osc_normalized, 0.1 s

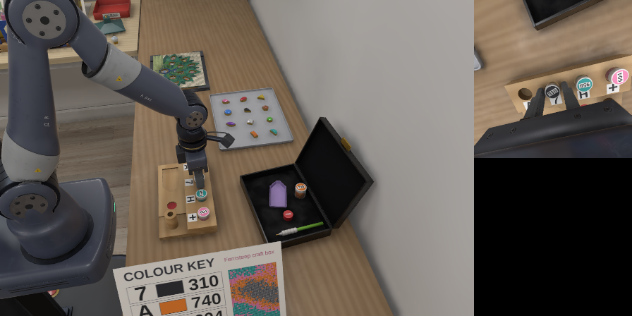R 408 103 45, 1 0 -100, 4 -100 0, 35. Base. Camera 411 -554 758, 11 70 -70, 98 -17 -2

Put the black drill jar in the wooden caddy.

[0.002, 0.002, 0.024, 0.000, 0.000, 0.000, 0.24, 0.000, 0.000, 0.000]
